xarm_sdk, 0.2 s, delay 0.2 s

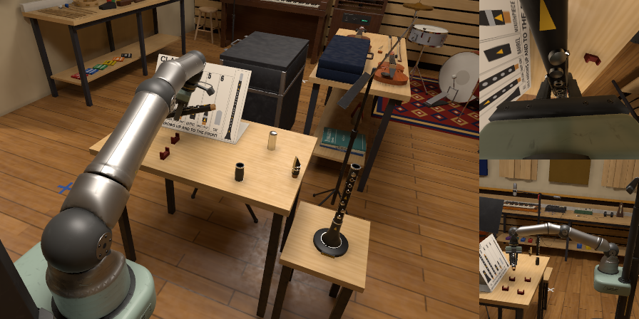R 724 213 868, -10 29 -95, -93 -37 -1, 28. Base. Camera -228 -403 1467, 77 28 -58, 38 -92 6
arm.set_servo_cartesian([724.3, 213.0, 868.2, -179.2, 18.1, -68.3])
arm.set_gripper_position(215)
base.move(0.0, 0.0, 0.0)

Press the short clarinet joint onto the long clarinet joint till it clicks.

arm.set_servo_cartesian([728.5, 94.7, 908.2, -179.7, 4.4, -49.7])
arm.set_gripper_position(0)
